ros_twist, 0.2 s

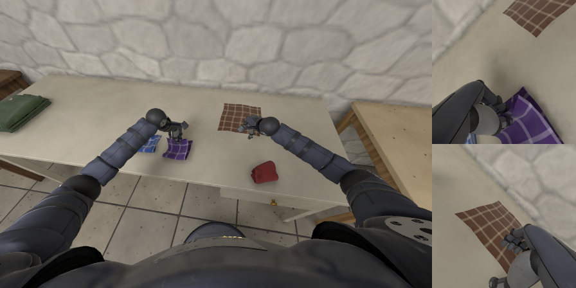R 594 -215 875, 14 1 -99, 99 5 14, 59, tips 15 9 124, 21 84 126, 4 84 125, -13 84 122, -28 87 109. L 578 148 858, -21 6 -98, -93 29 22, 0, tips 15 -39 125, 22 -51 126, 4 -49 126, -13 -47 121, -28 -48 109. Base. Head -5 55. Camera 122 -6 1454, 57 -5 -82, -9 -100 0

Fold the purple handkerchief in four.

right_twist: {linear: {x: 0.000, y: 0.000, z: 0.000}, angular: {x: 0.00, y: 0.00, z: 0.00}}
right_gripper: {position: 0.060}
right_thumb: {thumb_x: 0.000, thumb_y: 0.000, thumb_z: 0.000}
right_index: {index_x: 0.000, index_y: 0.000, index_z: 0.000}
right_middle: {middle_x: 0.000, middle_y: 0.000, middle_z: 0.000}
right_ring: {ring_x: 0.000, ring_y: 0.000, ring_z: 0.000}
right_little: {little_x: 0.000, little_y: 0.000, little_z: 0.000}
left_twist: {linear: {x: 0.044, y: -0.016, z: -0.073}, angular: {x: -0.09, y: -0.30, z: 0.00}}
left_gripper: {position: 0.000}
left_thumb: {thumb_x: 0.000, thumb_y: 0.000, thumb_z: 0.000}
left_index: {index_x: 0.000, index_y: 0.000, index_z: 0.000}
left_middle: {middle_x: 0.000, middle_y: 0.000, middle_z: 0.000}
left_ring: {ring_x: 0.000, ring_y: 0.000, ring_z: 0.000}
left_little: {little_x: 0.000, little_y: 0.000, little_z: 0.000}
cmd_vel: {linear: {x: 0.000, y: 0.000}, angular: {z: 0.00}}
head: {pan: 0.00, tilt: 0.00}
